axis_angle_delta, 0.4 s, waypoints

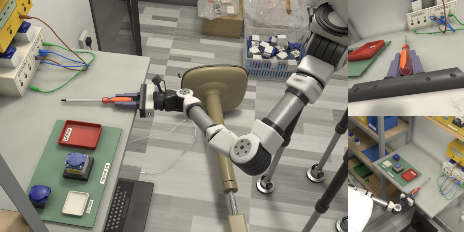R 806 -232 17, 95 -30 -2, -30 -95 0, 22. Base. Camera 883 662 1066, -18 -59 -79, -96 29 0

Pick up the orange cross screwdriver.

position: 0.1 2.0 6.8; rotation: 0.29 0.96 0.04 6.6; gripper: 0.0
base: 0.0 0.0 0.0
